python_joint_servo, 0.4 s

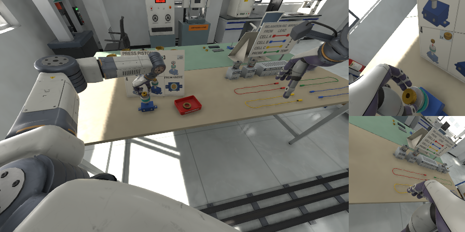R joints 87 41 -57 101 -117 99 -131, 593 -195 1138, 0 0 -100, 100 0 0, 96, tips 15 -12 123, 21 106 124, 4 106 125, -13 107 122, -28 104 102. L joints 96 50 -103 88 67 -108 133, 570 402 946, 1 0 -100, 14 -99 0, 36, tips 15 -21 125, 24 -73 125, 7 -72 126, -10 -40 66, -21 -39 60. Torso joints 665. Head 22 49. Camera 122 29 1374, 61 25 -75, 37 -93 0
right.servo_j([1.527, 0.722, -0.990, 1.762, -2.050, 1.733, -2.292])
right.gripper.move(0.096)
right.move_thumb(0.015, -0.012, 0.123)
right.move_index(0.021, 0.106, 0.124)
right.move_middle(0.004, 0.106, 0.125)
right.move_ring(-0.013, 0.107, 0.122)
right.move_little(-0.028, 0.104, 0.102)
left.servo_j([1.672, 0.868, -1.793, 1.532, 1.173, -1.880, 2.321])
left.gripper.move(0.036)
left.move_thumb(0.015, -0.021, 0.125)
left.move_index(0.024, -0.073, 0.125)
left.move_middle(0.007, -0.072, 0.126)
left.move_ring(-0.010, -0.040, 0.066)
left.move_little(-0.021, -0.039, 0.060)
torso.move(0.665)
head.move(0.383, 0.851)

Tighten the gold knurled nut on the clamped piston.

right.servo_j([1.528, 0.719, -0.990, 1.761, -2.050, 1.735, -2.291])
left.servo_j([1.769, 0.637, -2.081, 1.024, 1.787, -1.960, 2.932])
left.gripper.move(0.023)
left.move_thumb(0.016, -0.029, 0.124)
left.move_index(0.023, -0.068, 0.125)
left.move_middle(0.007, -0.066, 0.125)
